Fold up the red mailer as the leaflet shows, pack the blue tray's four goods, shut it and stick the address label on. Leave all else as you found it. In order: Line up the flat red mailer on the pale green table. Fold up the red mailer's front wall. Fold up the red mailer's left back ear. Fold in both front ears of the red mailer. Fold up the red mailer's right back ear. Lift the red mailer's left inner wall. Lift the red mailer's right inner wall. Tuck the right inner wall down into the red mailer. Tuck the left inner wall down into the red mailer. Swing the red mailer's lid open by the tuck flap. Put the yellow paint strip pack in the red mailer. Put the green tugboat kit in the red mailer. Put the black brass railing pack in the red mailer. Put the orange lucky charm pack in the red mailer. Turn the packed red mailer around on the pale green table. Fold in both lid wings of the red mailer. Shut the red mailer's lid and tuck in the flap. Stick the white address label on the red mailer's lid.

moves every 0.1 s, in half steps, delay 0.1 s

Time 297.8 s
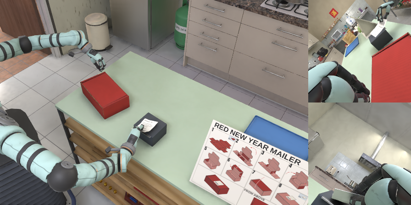C546 R483743448524559577540421547000t512536604i517543605m503549604e427690358 L429736545519598492411521541000t512465604i518458606m504458605e329708562

R466426517500502500500t503511496i500491497
R458454548500504500500
R451476574500506498500m500497499
R446488588500506498500e525522532
R443494593500506500500t502507497i499493497m500498499
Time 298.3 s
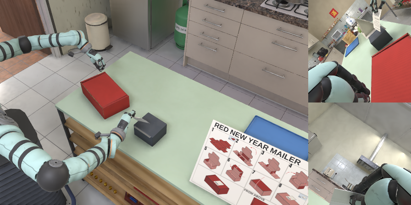C546 R473730460528559576541421546000t513536604i518543606m504549604e428687359 L429736545519598491411521541000t512465604i518458606m504458605e329709562

R443494597500508500500t502508497
R441494595500508500500t502510497i498492497
R441496595500506500500t502511496i498491496m500497499
R443496595500506500500
R443494595500508498500t503511496i499490496
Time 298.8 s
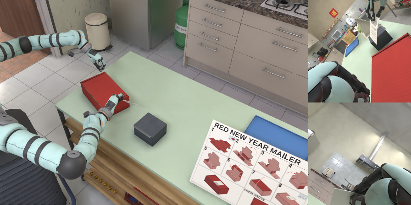C546 R459730484532558575544421543000t512536604i518543606m504549604e436695373 L429736545519598492411521541000t512465604i518458606m504458605e329709562

R443494593498508498500
R443494593498508500500e512530610
R444496591500506500500e504526611
R447502582500506498500
R452510562500506498500
